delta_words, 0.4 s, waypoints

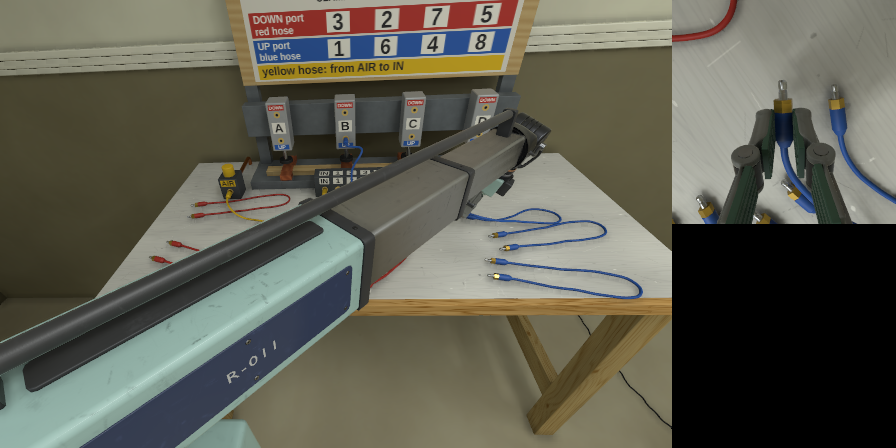R 315 498 668, -26 95 19, 57 0 82, 13. Base. Camera 563, -3 62 78, 100 5 0

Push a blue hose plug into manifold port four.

R left 112 up 26 away 35 cw 30 close 13 B500500500
